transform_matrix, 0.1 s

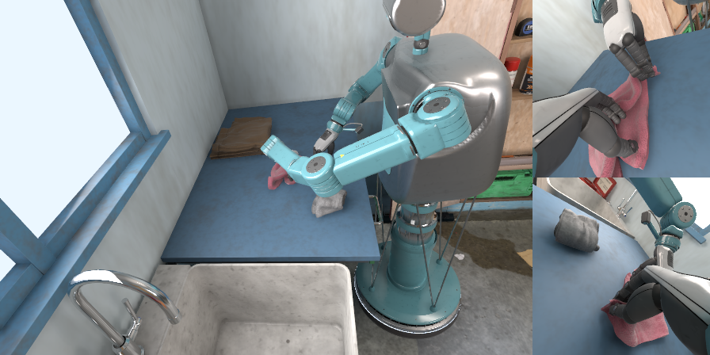R 343 -92 883, 8 6 -99, 81 58 10, 1, tips 17 38 124, 21 53 126, 9 54 126. L 462 -64 867, 0 -2 -100, 25 97 -2, 45, tips 15 -16 125, 21 -76 125, 4 -76 125. Base. Camera 316 922 1634, 20 -77 -61, -98 -12 -17
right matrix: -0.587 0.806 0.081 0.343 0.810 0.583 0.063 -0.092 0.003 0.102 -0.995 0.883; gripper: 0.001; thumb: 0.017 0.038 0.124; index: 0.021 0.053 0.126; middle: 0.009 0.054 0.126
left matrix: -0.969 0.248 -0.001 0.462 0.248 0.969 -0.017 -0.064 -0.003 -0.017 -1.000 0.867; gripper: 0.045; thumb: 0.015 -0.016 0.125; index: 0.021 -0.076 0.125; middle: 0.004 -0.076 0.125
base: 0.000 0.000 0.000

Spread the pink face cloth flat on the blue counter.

right matrix: -0.586 0.806 0.081 0.344 0.810 0.583 0.062 -0.092 0.003 0.102 -0.995 0.883; gripper: 0.000; thumb: 0.021 0.076 0.103; index: 0.018 0.025 0.111; middle: 0.005 0.039 0.117
left matrix: -0.969 0.248 -0.004 0.462 0.248 0.969 -0.016 -0.060 0.000 -0.017 -1.000 0.864; gripper: 0.035; thumb: 0.015 -0.021 0.125; index: 0.021 -0.071 0.125; middle: 0.004 -0.071 0.125
